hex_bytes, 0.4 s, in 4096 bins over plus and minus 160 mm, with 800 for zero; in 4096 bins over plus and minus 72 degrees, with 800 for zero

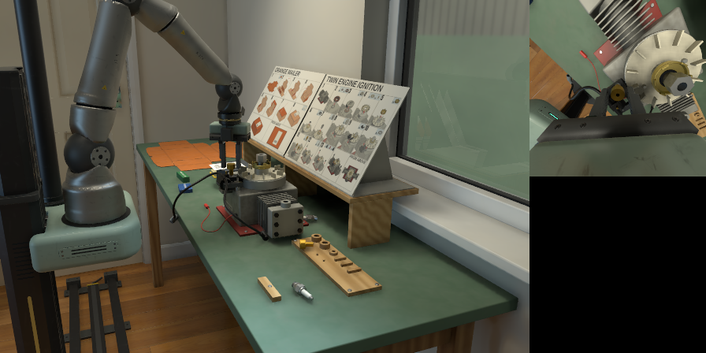R -101 372 1361, 0 100 0, 98 0 -20, 34. Base. Camera 539, 0 29 96, 100 0 0

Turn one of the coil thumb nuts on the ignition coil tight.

7FB7FC8038077FF25DB17800800800
